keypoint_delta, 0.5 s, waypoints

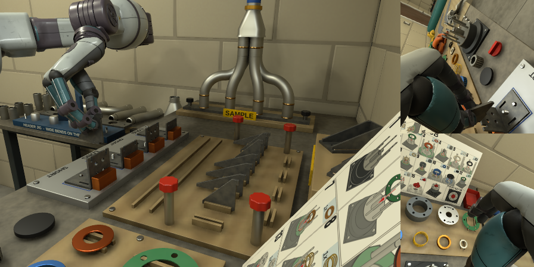R -343 -27 210, 0 100 0, 70 0 -71, 119, tips 21 -14 152, 30 130 154, 6 130 155. L -214 172 543, 41 88 -26, 43 7 90, 0, tips 21 -47 153, 29 -66 154, 6 -66 154. Base. Camera 295, 1 33 94, 100 -2 0

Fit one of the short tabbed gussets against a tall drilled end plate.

R501500500499501499499501499 L499560502498502502498502502t502478492i500514494m500507496 B500500500
